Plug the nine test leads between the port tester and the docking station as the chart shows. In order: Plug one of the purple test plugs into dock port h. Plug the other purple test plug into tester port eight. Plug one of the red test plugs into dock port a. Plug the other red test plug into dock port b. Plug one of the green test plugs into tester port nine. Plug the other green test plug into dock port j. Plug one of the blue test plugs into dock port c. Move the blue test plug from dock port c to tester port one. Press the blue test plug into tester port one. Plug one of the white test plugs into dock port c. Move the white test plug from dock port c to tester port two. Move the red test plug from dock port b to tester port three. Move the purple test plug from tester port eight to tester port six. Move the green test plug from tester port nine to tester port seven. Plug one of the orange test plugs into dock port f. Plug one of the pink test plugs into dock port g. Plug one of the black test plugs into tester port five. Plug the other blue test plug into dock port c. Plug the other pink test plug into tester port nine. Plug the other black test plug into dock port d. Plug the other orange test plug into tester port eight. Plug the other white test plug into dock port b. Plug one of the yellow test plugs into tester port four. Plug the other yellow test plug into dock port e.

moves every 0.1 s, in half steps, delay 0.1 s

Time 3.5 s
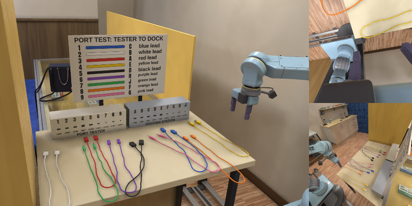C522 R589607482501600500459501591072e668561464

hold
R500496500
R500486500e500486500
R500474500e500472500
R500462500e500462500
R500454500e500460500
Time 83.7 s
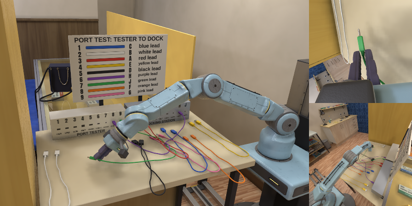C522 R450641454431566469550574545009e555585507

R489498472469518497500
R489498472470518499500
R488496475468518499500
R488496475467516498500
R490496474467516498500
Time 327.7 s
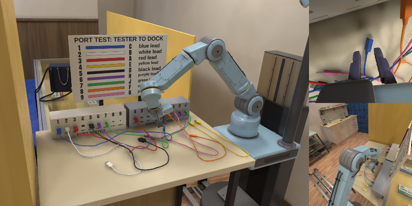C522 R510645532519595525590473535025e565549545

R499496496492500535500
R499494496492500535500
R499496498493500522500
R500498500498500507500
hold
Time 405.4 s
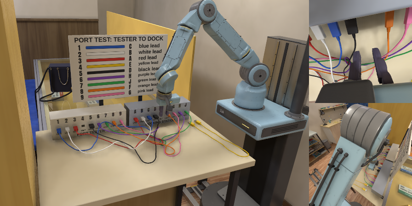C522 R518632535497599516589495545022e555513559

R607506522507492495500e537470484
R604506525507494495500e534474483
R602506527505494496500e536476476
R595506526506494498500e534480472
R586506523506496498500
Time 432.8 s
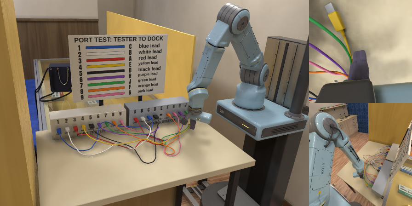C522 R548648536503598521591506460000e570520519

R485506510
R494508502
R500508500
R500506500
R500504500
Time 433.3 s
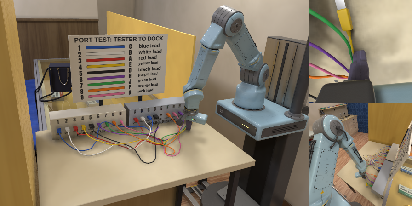C522 R546650537503598521591506460000e568522520

hold
R500502500
hold
hold
hold
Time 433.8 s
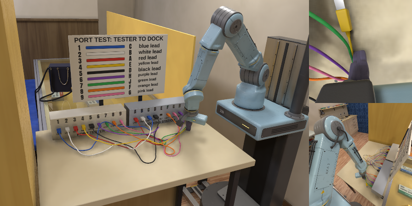C522 R545650537503598521591506460000e567522519

hold
R504490505
R508482510
R508482514
R503486518
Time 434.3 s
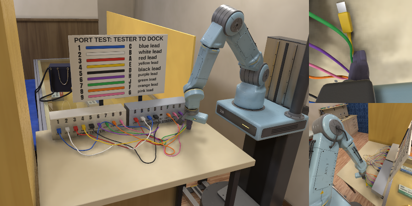C522 R547648539503598521591506460000e569519521

R496492517
R492498512
R493508505
R497516503
R501518502
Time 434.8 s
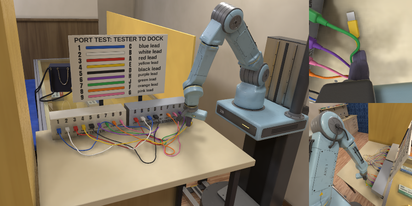C522 R545648542503598521591506460000e567520523

R500514500
R499508498
hold
hold
R508502482500496500500
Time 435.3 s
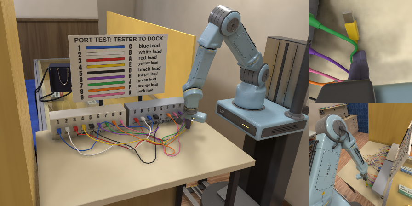C522 R545650542503598521591506460000e566521522

R515502466500492500500
R522504455500486500500
R522504451499482498500
R523502448499482498500e526500473
R523504448500484500500
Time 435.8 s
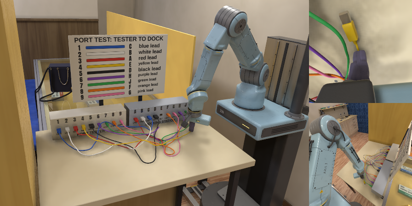C522 R550650532501598521595506470000e573521515

R522504455500486500500
R518504463500490500500
R510504477499494498500
hold
hold
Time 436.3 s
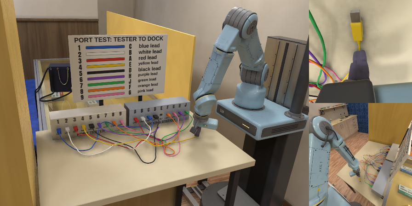C522 R554650524499598521597506478000e578521510

hold
hold
hold
R500480496500500500523
R499454496499504498500
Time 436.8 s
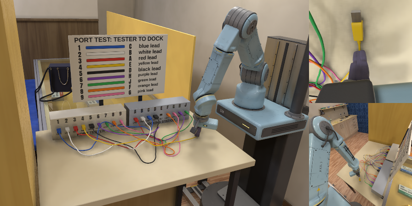C522 R554648523499598521597506478000e580520511

R497442503498510494500
R492442512497516493500
R490452512497514493500
R492462512498510494500
R495480508499506498500
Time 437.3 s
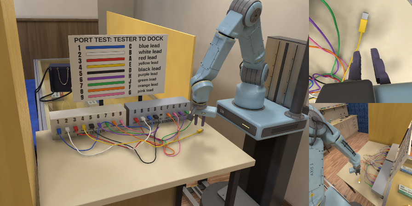C522 R552634525506598519595500468023e583510520

hold
R500500500
hold
R501502502500502500500
R506516515502516499500
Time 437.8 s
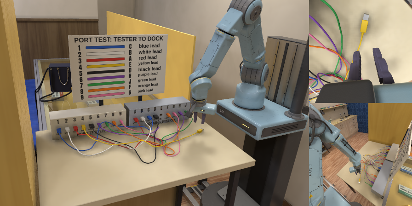C522 R552634526506598519594500466023e584510520

R513532527501530497500
R513536529499536498500
R513534527498536501500e460516513
R514538527500534500500e456522514
R513544523500528500500
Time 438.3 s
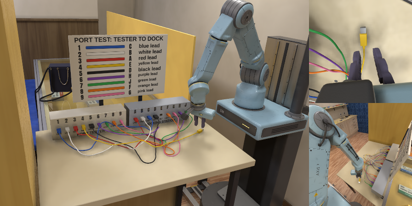C522 R555643533513598516579500439023e574515522

R509542514500516500500
R505534507
R501520502
hold
hold
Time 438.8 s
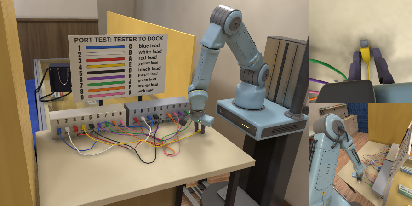C522 R556650535514598515575500434023e567520522

hold
R500500500500500500477
hold
hold
hold
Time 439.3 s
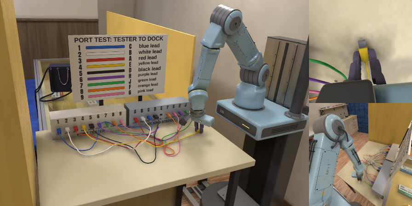C522 R556650535514598515575500434014e567520522

R499496498
R496472495500498500500
R493448492500494500500
R489436489500484500500
R485438489500472500500
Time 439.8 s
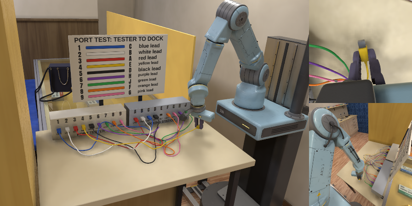C522 R555641534513598516579500438014e575513522

R475448486500466500500
R466460485502466499500
R458474484502466499500
R454486485500466500500
R453494490500466500500
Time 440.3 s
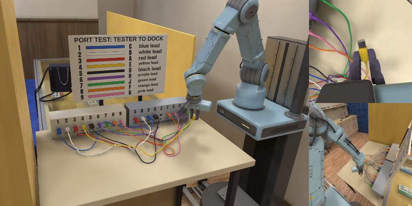C522 R545631530508598519594499467014e581509524

R453496494501464502500
R453500501501464502500
R455502506500466500500
R455502511500466500500
R457504512500466500500
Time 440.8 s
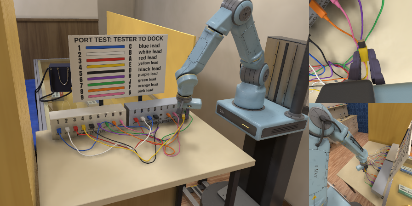C522 R533631530501598520600499500014e575511526

R457506516501466502500
R454508520501466502500
R452510525500464500500
R449514530500466500500
R458524535500474500500e456518530
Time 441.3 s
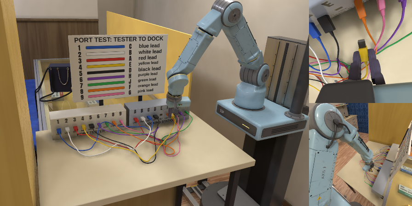C522 R520634536494598519595500532014e566514531

R467532538500484500500e457522527
R476526537501492502500e467518521
R485516529
R495506515500500500500
hold
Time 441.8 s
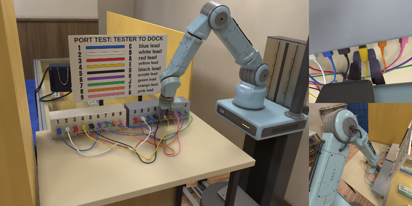C522 R514639544492598519592500540014e559518537

hold
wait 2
R499502503
R498504505497500499500
R496504506
hold
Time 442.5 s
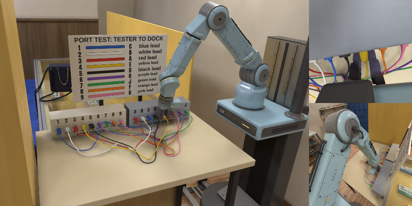C522 R513640545493598518592500540014e557518538

R498500505
R497500510
R494500513
R494500513
R495500515
